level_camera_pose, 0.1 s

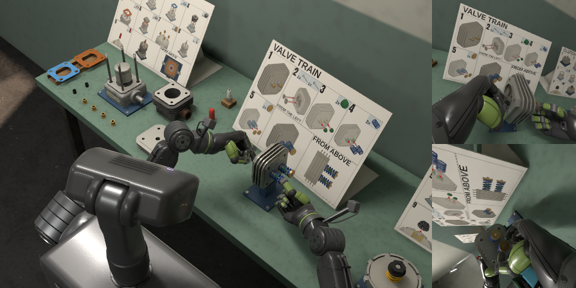R 168 1011 874, -58 -31 75, 19 85 50, 18, tips 17 24 107, 17 69 108, 7 44 73, -10 41 63, -22 40 57. L 107 1011 931, 70 56 -44, -52 -1 -85, 0, tips 21 -44 80, 18 -45 124, 6 -44 74, -10 -40 66, -22 -39 60. Base. Camera 1127, 0 71 70, 100 0 0
R542753468442469575519585550018t500500500i500500500m500500500r500500500l500500500 L527753483570556456448499415000t500500500i500500500m500500500r500500500l500500500 B500500500

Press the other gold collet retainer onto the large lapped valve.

R542753468439473574521585548018m500500501r500500501l500500502 Li500501500
